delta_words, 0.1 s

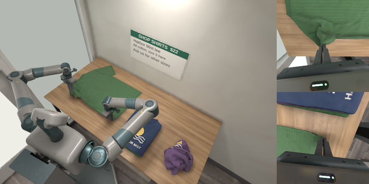R -189 1254 696, 0 100 0, -56 0 -83, 5. L -577 1187 948, -7 99 -14, 90 0 -43, 5. Base. Camera 1319, 3 78 63, 100 -4 0

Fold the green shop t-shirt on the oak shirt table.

R left 2 down 11 near 6 tipaway 0 open 1 L left 14 down 29 near 28 tipaway 3 tipright 2 close 5 B500500500
